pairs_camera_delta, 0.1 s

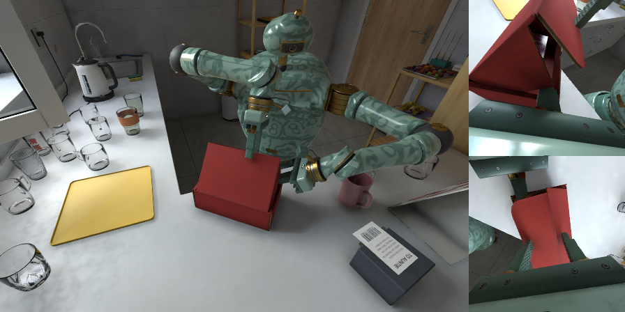R 54 -15 650, -12 94 33, -34 27 -90, 58. L 126 76 697, -76 27 59, 36 -58 73, 0. Base. Camera 1369, -1 -79 -61

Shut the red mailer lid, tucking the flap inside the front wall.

R: position x=-4 y=+20 z=-1 rotation rx=+1.1 ry=-0.4 rz=-0.3 grip=+1 | L: position x=+1 y=+4 z=+1 rotation rx=+0.0 ry=+0.1 rz=-0.2 | base forward=+0 left=+0 turn_left=+0.0
